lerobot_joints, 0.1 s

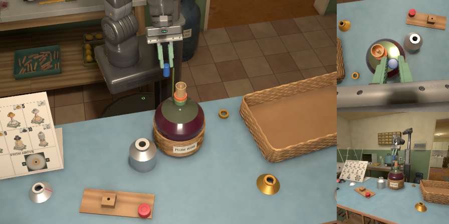R joints -111 2 97 -22 54 -138, 31 438 368, 12 53 -84, 97 -22 0, 19. Torso joints 419. Base. Camera 375 1258 1230, -25 -57 -78, -92 39 1
{"j1.pos": -110.6, "j2.pos": 2.3, "j3.pos": 97.2, "j4.pos": -21.9, "j5.pos": 54.1, "j6.pos": -137.7, "grip.pos": 17, "t1.pos": 418.7, "forward.pos": 0.0, "left.pos": 0.0, "turn_left.pos": 0.0}

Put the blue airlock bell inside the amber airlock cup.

{"j1.pos": -110.6, "j2.pos": 2.9, "j3.pos": 96.7, "j4.pos": -22.0, "j5.pos": 54.0, "j6.pos": -137.6, "grip.pos": 0, "t1.pos": 418.7, "forward.pos": 0.0, "left.pos": 0.0, "turn_left.pos": 0.0}
